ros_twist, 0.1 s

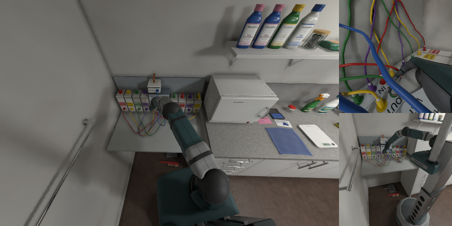R 802 156 965, 56 -48 -68, 17 87 -47, 10, tips 15 29 125, 15 65 126, 6 44 74. Base. Head -10 49. Camera 16 160 1790, 64 -11 -76, -17 -99 0

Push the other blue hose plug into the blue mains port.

twist: {linear: {x: 0.000, y: 0.000, z: 0.000}, angular: {x: 0.00, y: 0.00, z: 0.00}}
gripper: {position: 0.001}
thumb: {thumb_x: 0.000, thumb_y: 0.010, thumb_z: 0.001}
index: {index_x: 0.000, index_y: -0.025, index_z: 0.003}
middle: {middle_x: 0.000, middle_y: 0.000, middle_z: 0.000}
cmd_vel: {linear: {x: 0.000, y: 0.000}, angular: {z: 0.00}}
head: {pan: 0.00, tilt: 0.00}
